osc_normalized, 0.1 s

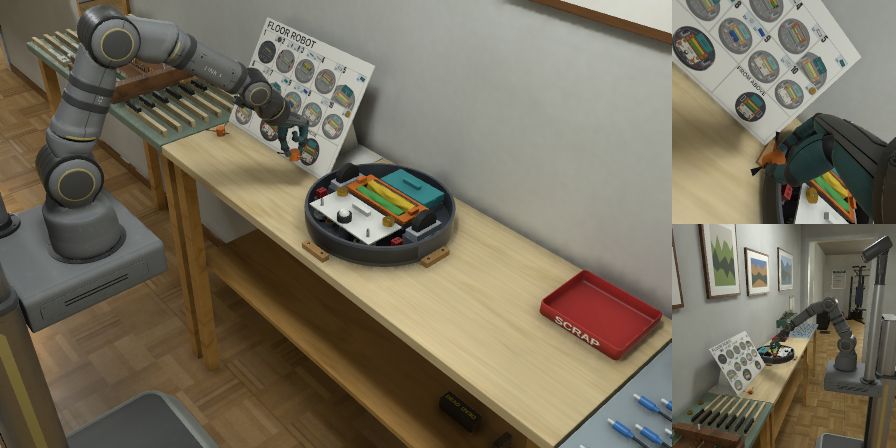R 546 -42 123, 0 0 -100, 100 -4 0, 11, tips 13 23 105, 13 55 106, 5 38 53. Base. Camera -286 -1152 922, 53 61 -59, 76 -65 1

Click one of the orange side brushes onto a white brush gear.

[-0.015, -0.161, 0.000, 0.005, 0.004, 0.003, 1.00, 0.000, 0.000, 0.000, 0.000, 0.000, 0.000, 0.000, 0.000, 0.000, 0.000, 0.000, 0.000]
